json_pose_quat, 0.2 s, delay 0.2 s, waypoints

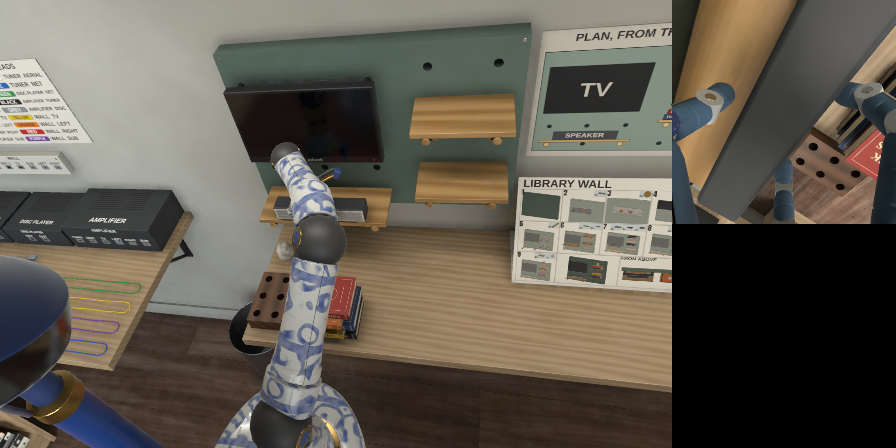R 660 90 252, 26 -3 -96, -96 0 -26, 89, tips 0 -52 147, 46 26 147, -46 26 147. Base. Camera -201 -319 1186, 63 27 -73, 20 -96 -18
{"arm": {"position": [0.660, 0.090, 0.252], "rotation": [0.084, -0.700, 0.702, -0.104], "gripper": 0.089, "thumb": [0.000, -0.052, 0.147], "index": [0.046, 0.026, 0.147], "middle": [-0.046, 0.026, 0.147]}, "base": [0.000, 0.000, 0.000]}

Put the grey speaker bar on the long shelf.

{"arm": {"position": [0.646, 0.087, 0.260], "rotation": [0.212, -0.671, 0.674, -0.227], "thumb": [0.000, -0.052, 0.146], "index": [0.046, 0.027, 0.147], "middle": [-0.046, 0.027, 0.147]}, "base": [0.000, -0.001, 0.000]}
